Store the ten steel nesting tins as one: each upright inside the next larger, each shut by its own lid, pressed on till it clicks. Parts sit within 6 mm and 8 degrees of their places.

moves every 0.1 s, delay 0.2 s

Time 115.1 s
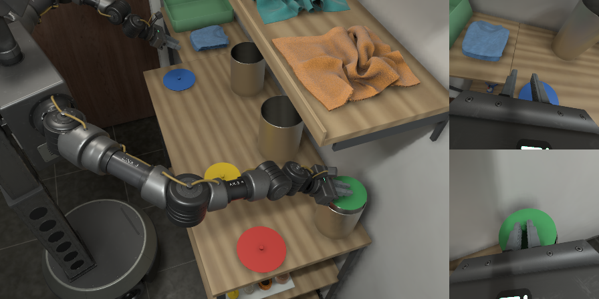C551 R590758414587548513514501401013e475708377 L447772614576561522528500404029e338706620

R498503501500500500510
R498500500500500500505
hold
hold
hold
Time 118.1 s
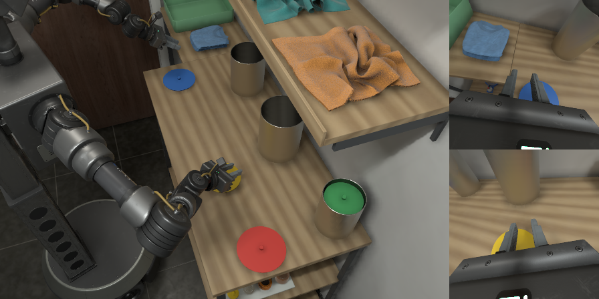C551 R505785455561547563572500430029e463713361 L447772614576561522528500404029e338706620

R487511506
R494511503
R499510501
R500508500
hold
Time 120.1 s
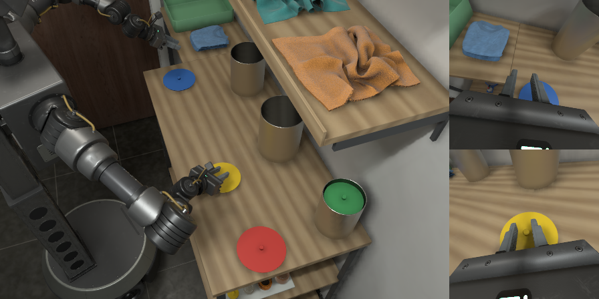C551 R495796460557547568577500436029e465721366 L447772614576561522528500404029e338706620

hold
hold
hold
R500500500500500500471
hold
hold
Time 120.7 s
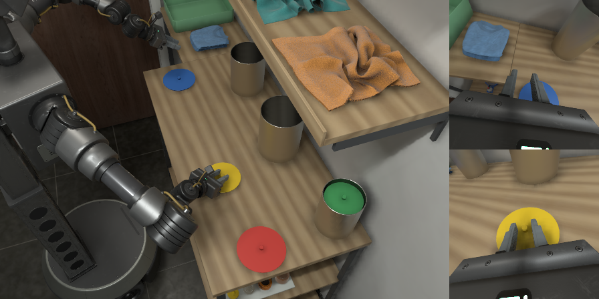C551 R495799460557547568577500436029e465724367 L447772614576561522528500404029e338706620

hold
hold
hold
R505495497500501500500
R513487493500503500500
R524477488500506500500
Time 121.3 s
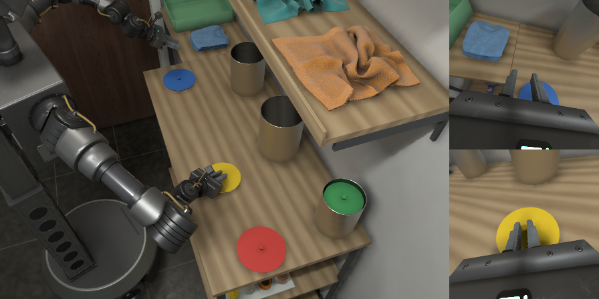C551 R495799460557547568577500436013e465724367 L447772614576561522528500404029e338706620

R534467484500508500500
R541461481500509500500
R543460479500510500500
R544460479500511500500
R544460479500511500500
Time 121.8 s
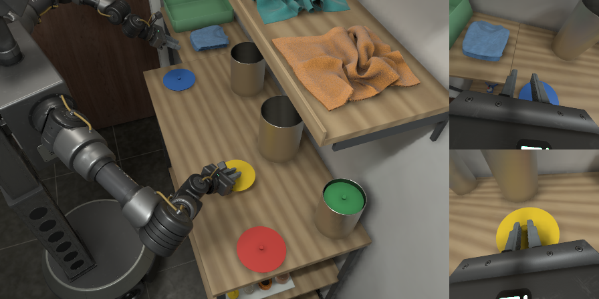C551 R510786453564547561569500428014e463715361 L447772614576561522528500404029e338706620

R544461479500510500500
R545462478500510500500
R546464477500511500500
R548466477500512500500
R549469476500512500500
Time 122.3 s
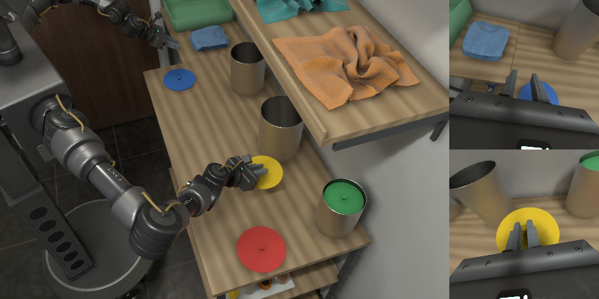C551 R531767442574547549555500417013e459705355 L447772614576561522528500404029e338706620

R550471477500512500500
R551475476500512500500
R553479475500513500500
R553486474500513500500e518499519
R555493474500513500500e521500524
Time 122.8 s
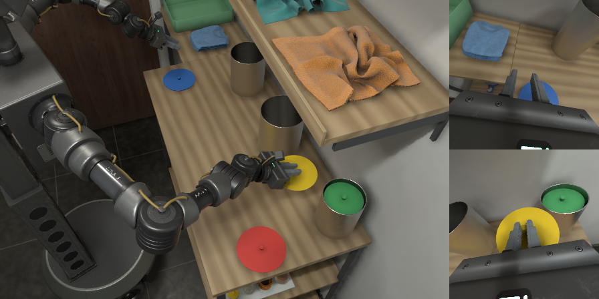C551 R556753431582547534538501407013e461703358 L447772614576561522528500404029e338706620

R551502476499512500500
R543510479499511500500
R532512485499509499500
R522510489500506499500
R513508494
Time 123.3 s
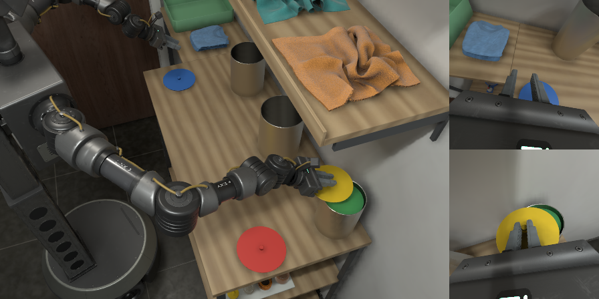C551 R580753419586548517519501402013e470704368 L447772614576561522528500404029e338706620

R505507497
R501506500
R499505500
hold
R499501501
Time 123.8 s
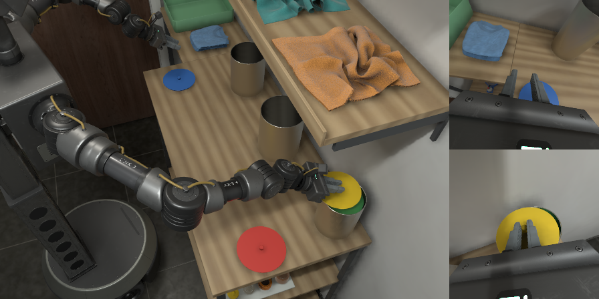C551 R585757417587547513515500401013e473706373 L447772614576561522528500404029e338706620

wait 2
R500500500500501500500
R501500499
R504500497499500500500
R508500494
R510500493
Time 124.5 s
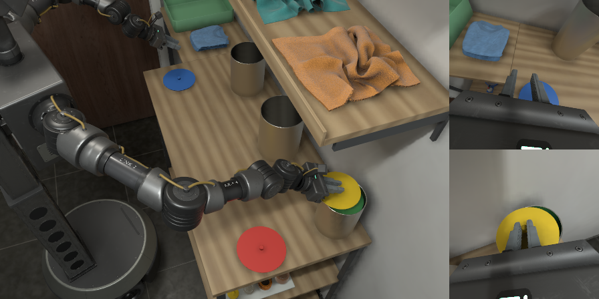C551 R585757417587547513514500401013e473706373 L447772614576561522528500404029e338706620

R510501493
R507502495
R504503498
R502504499
R501506499500500501500
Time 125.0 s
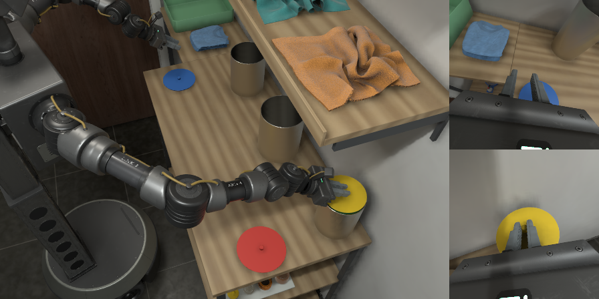C551 R589758414587547513515500401013e475707376 L447772614576561522528500404029e338706620

R500514499500500502500
R499520500500500504500
R500521501499500504500
R500524500
hold
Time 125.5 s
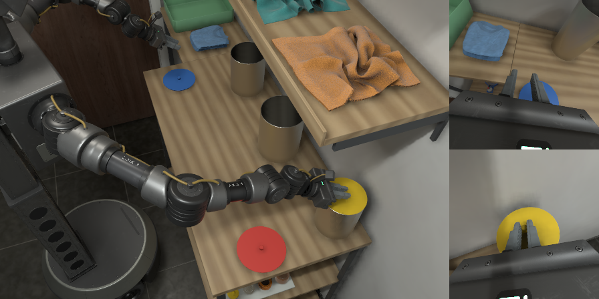C551 R590760414587547513515500401013e475709377 L447772614576560522528500404029e338706620

R500524500498499506500
hold
hold
hold
R496507503499499503500 L502508490501500499500
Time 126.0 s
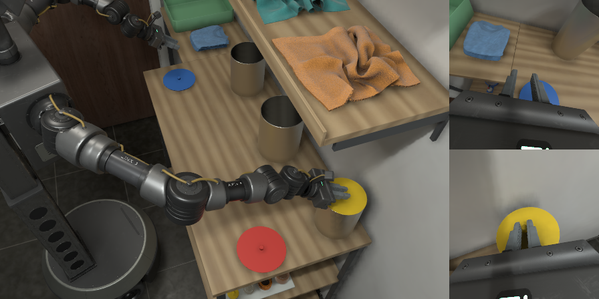C551 R589761414587547513514500401013e476709378 L446772614577560522528500404029e338706620

R490491506500499501500 L501518480501501496500
R482479511500497500500 L500530468502501494500
R475466515500496499500 L499534464502501492500
R468454520501495498500 L497533464502501492500
R463450525501494498500 L497529471502501492500
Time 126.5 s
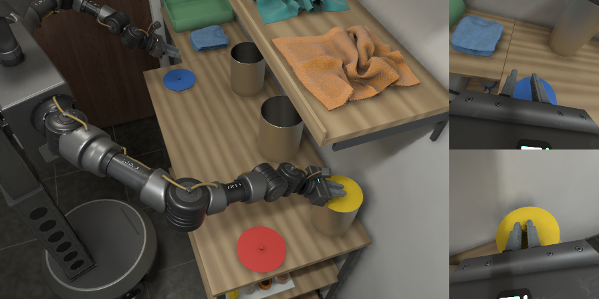C551 R586758416586549514517499401013e474707374 L447780605580556523527501404029e338712619

R462449527501494499500 L499521478501501494500
R463451527501494499500 L500517485501501496500
R464451527501494499500 L500512491
R463451528501493498500 L499511496
R463449529501493498500 L499508500
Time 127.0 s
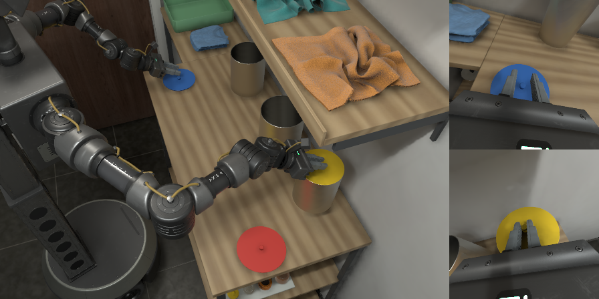C551 R568738428584549522526500403013e468700365 L447792593585548523526500403029e341727615

R464450532501494498500e502486502 L498506501e503501499
R466451533501494499500e505483508 L498504501
R466452535501493499500
R465457537501493499500
R463463541501493498500
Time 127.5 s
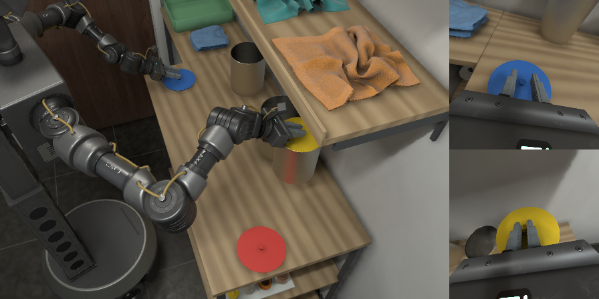C551 R552716442582549531536500407013e467694365 L447795593585547523526500403029e342730614

R462473545501492498500 L499499500
R461482550501491499500
R463491553500491499500
R465496555500492499500
R468498557501492499500e516484537 L499500500
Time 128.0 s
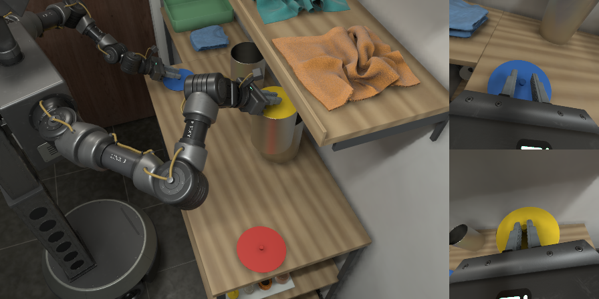C551 R534705462577549542548500412013e474688374 L447795593585547523526500403029e342730614

R471499558501491499500e513481537
R475499559501491499500e512482539
R477499559500491499500
R480499560500491499500
R483500560500491499500
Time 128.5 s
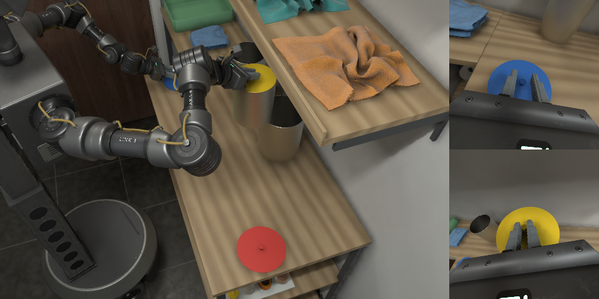C551 R521706490571548552559500420013e481680393 L447795593585547523526500403029e342730614

R486501561501491499500
R489500561501492500500
R492500561500492500500
R495499561500491500500
R498500560501491499500
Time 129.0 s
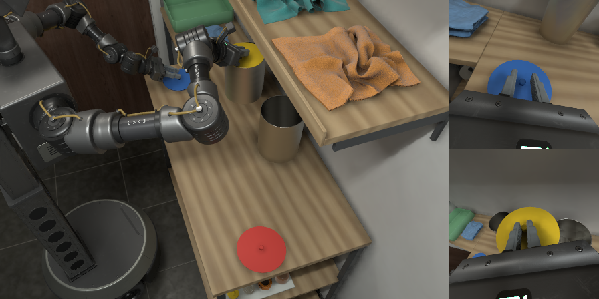C551 R514707520562548562570500429013e486679416 L447795593585547523526500403029e342730614

R501499560501492499500
R503499560501492499500
R505498561501491499500
R508499560501491499500
R510498558501492499500
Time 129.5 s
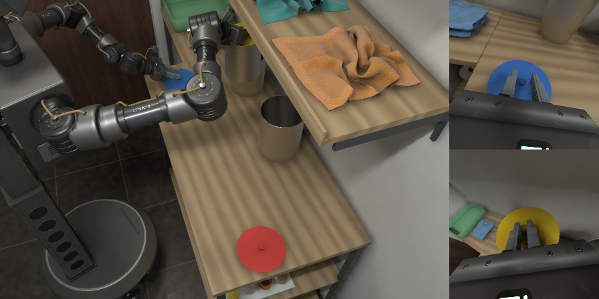C551 R515709550553549570580499440013e486682438 L447795593585547523526500403029e342730614

R511499552501493500500
R510499546501494500500
R509499536501495499500
R507499527501496499500
R505500517501497499500
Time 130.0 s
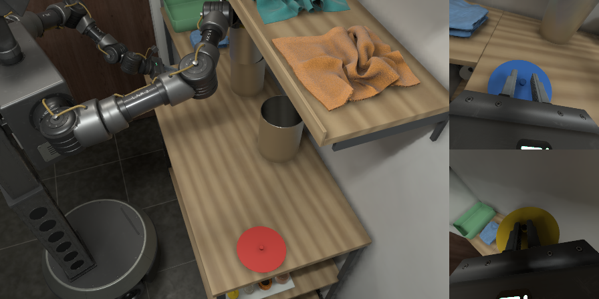C551 R520711577543549576587500451013e480684461 L447795593585547523526500403029e342730614

R503501509
R501501502
R500500499
R500499498
hold
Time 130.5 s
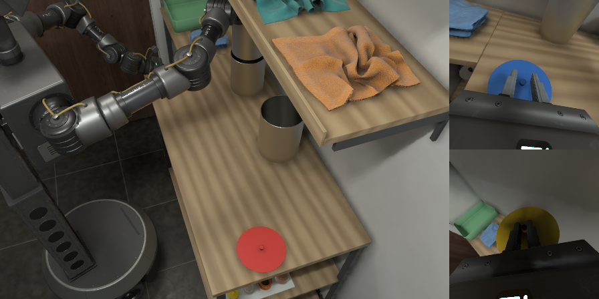C551 R522713584541548577589500454013e475685471 L447795593585547523526500403029e342730614

hold
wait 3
R498495498501500499500 L499498499
hold
L499498499
hold
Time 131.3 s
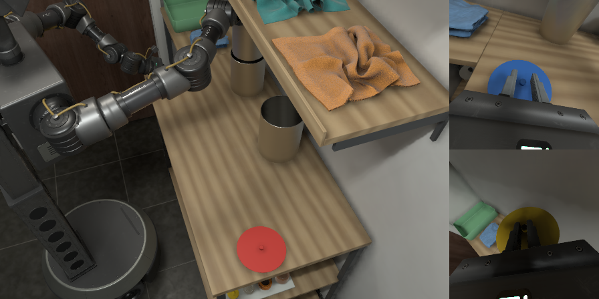C551 R522713584541548578589499454013e475686471 L447795593585547523525500403029e342730614

L499499499
hold
R498497499501500500500 L499502499
R498498498 L499508498
R498499498 L499511498
R499502498501500500500 L500510499
R499507499 L500505500500500500471
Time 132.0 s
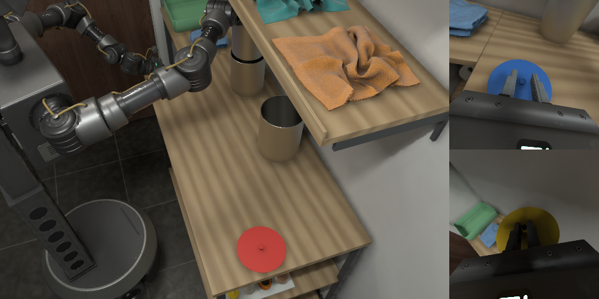C551 R522713584541548578589500454013e475686470 L447796593585547522525500403029e342731613

R499515499
R498526499
R498540499
R499551498
R500555498
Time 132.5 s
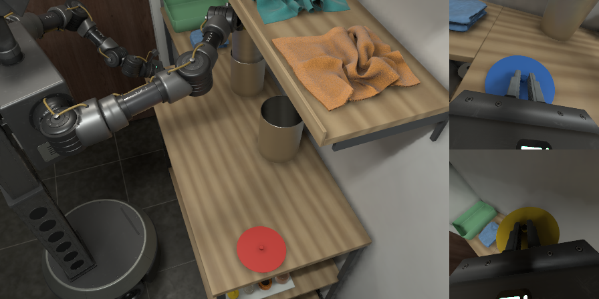C551 R522720584541548578589500454013e477690469 L447799593585547522525500403014e343733612

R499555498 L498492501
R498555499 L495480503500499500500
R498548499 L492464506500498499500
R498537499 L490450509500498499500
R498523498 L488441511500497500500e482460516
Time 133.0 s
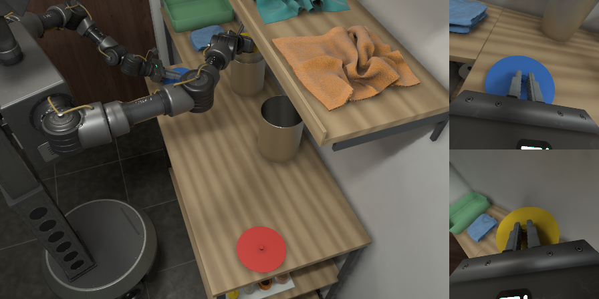C551 R522747584541548578589500454013e477707469 L446797593585548523526500403013e341731613

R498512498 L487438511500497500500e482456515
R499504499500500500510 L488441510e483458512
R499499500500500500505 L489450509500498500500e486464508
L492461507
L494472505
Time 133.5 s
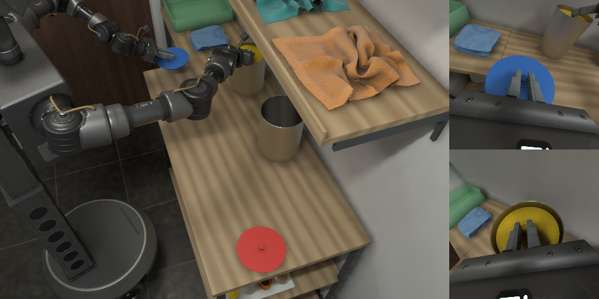C551 R522760584541548578589500454013e475715470 L441771598584547526530500405014e333714620

L497483503500499500500
hold
R500494499
R500481499
R496473495498500501511
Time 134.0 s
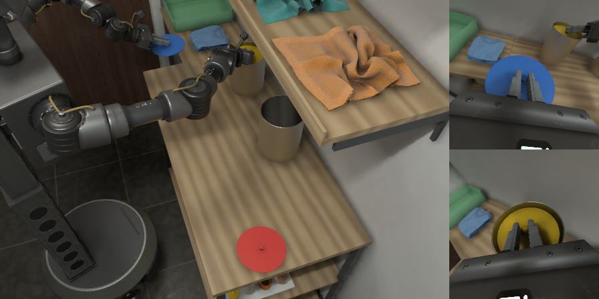C551 R521759584541548578589500454018e475714470 L438758601584547528532500405013e330705622

R488477486495499503500
R478485474490497505500
R469492462486496507500
R462498454483495508500 L500499500
R459507451481495508500e510476479
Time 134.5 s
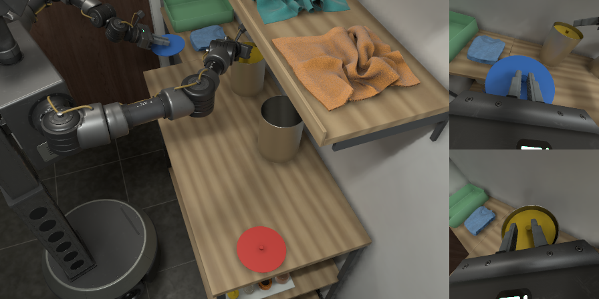C551 R517750579538554575589500455029e479707465 L438758601584547528532500405013e330705622

R462514454481496508500
R467517460483496507500
R474516469487497506500
R482513477491498504500
R489509486494499503500
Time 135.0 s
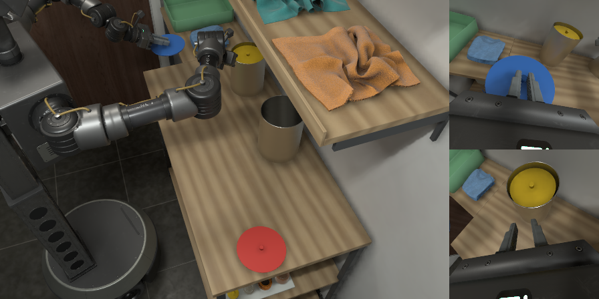C551 R499753558525576560592499461029e483697455 L438758601584547528532500405013e330705622

hold
R498501499
hold
hold
R500500499
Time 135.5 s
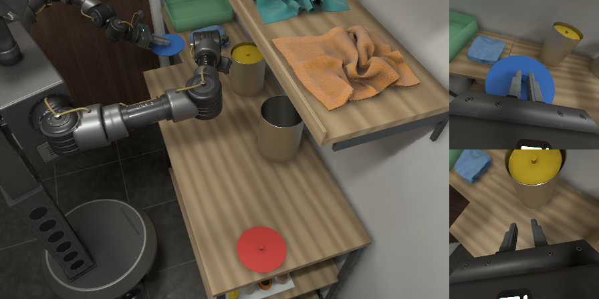C551 R494757551521582553593500463029e484697454 L438758601584547528532500405013e330705622

hold
hold
L501500500
hold
hold
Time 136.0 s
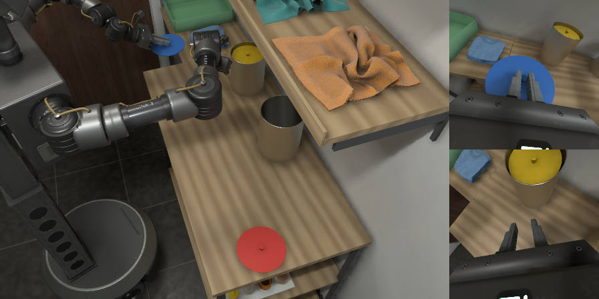C551 R494757551521582553593500463029e484697454 L438758601584547528532500405013e330705622

hold
R500500500
R500505500e500504501 L499505500e500503500
R500513500e500512501 L500514500e501512500
R500521500e500521501 L500522500e501521500
R500524500e500525500 L501524500e500525500
R500522500e500523500 L500521500e500522500
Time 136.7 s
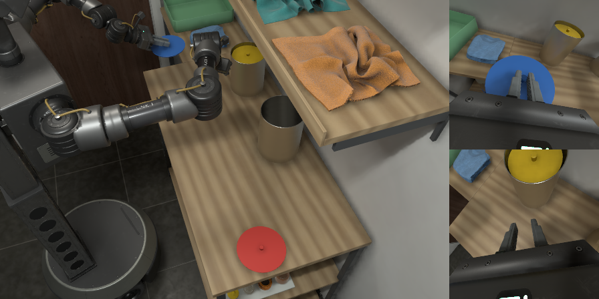C551 R494759551521582553593500463029e484698454 L438760601584547528532500405013e330706622

R500515500e500516500 L500515500e500516500
Le499508501
R499500500
R499500499 L499499499
hold
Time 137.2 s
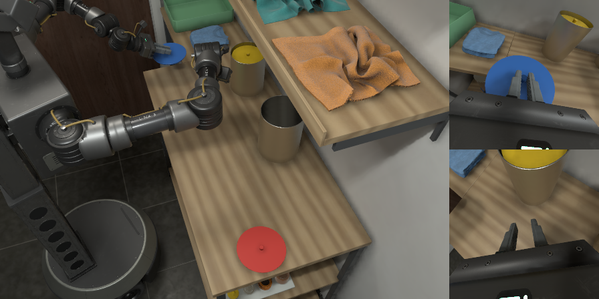C551 R495768551521582553593500463029e484707454 L439769601584547528532500405013e330715622

hold
B500500499
L500500500 B500500493
B500500480
R501500499 L501500499 B500500463
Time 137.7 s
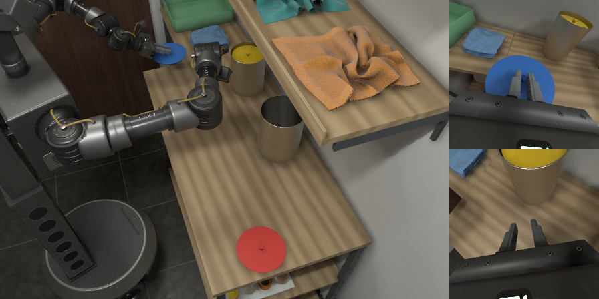C551 R495768551521582553593500463029e484707454 L439769601584547528532500405013e330715622

B500500448
R502500497 L503500497 B500500437
R501500497 B500500431
B500500428
L499499500 B500500429
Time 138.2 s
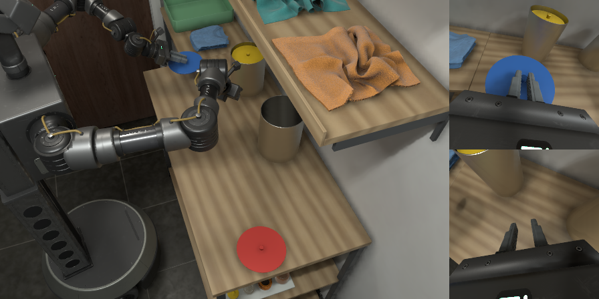C551 R507768524529582549586500448029e481707433 L460769582587547513515500401013e352715621

B500500436
B500500446
L499500501 B500500461
R499500502 B500500477
L498500503
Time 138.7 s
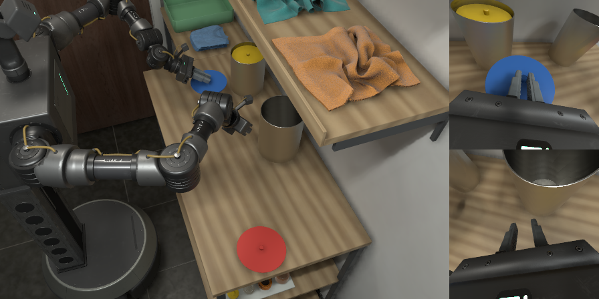C551 R516768485540582541572500430029e469707401 L484769552588547494493500400013e389715614

R499499503 L498500503
hold
hold
hold
L501487501
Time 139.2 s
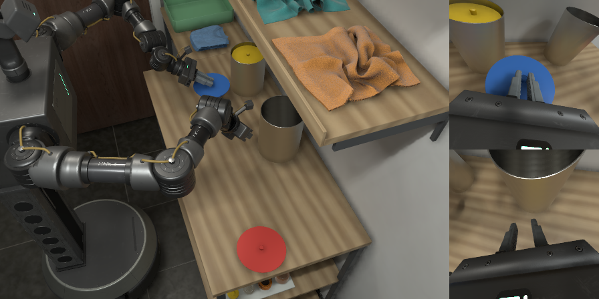C551 R516768481541582540570500428029e466707396 L485769549588547491490500400013e395715612

L504472503
L509456508500498501500
L516450513501497501500
L528455523501495501500e505465494
L537468531500494501500e508476493
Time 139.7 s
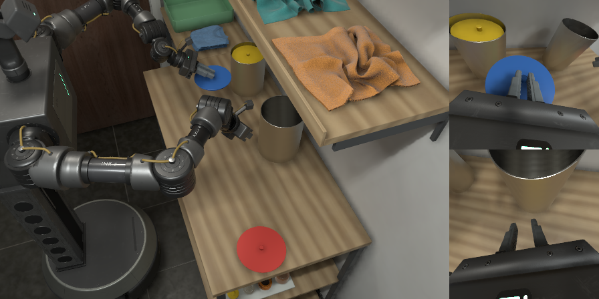C551 R516768481541582540570500428029e466707396 L487758551588547492491499400013e395709613

L544486538500493501500e510490492
L546498540500493500500e514501491
L541506536500493499500
L534508529500494499500
L524508521501496500500
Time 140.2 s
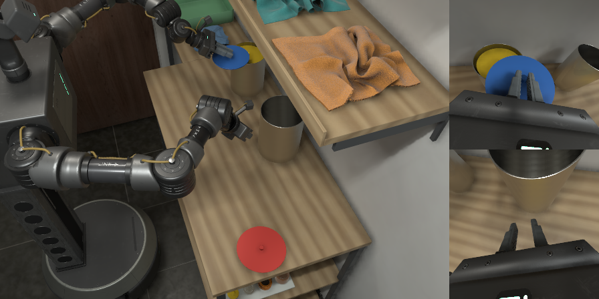C551 R516768481541582540570500428029e466707396 L507747567587548501502500400013e399699609

L516506514501497500500
L507506507
L502507503
L500505500
L500503500
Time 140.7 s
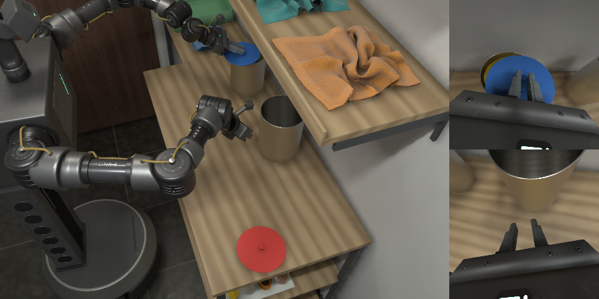C551 R516768481541582540570500428029e466707396 L516751575587548507507500400013e403702606

L500501499
hold
hold
hold
L506500507
L512500514
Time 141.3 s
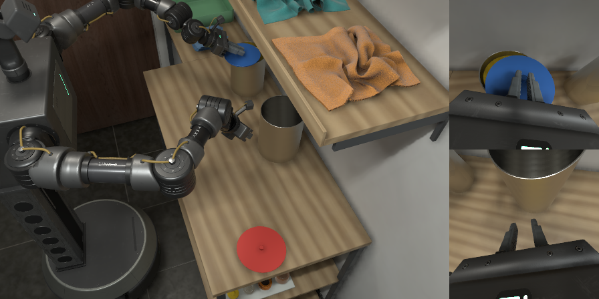C551 R516768481541582540570500428029e466707396 L516752575587548507507500400013e403703606

L515501517499500500500
L514502516
L509502511
L505501507
L502503503
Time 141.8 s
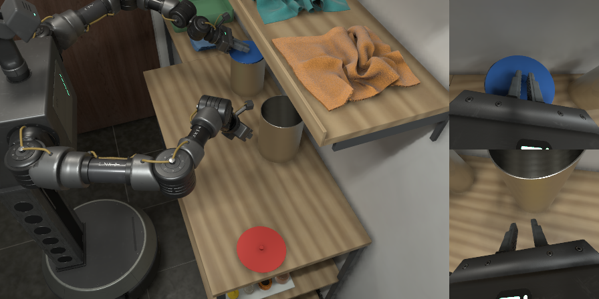C551 R516768481541582540570500428029e466707396 L522753582587548506507499400013e405705605

L500506501
L500514500500500501500
L500520500500500503500
L500521500500500504500
L500523500500500505500
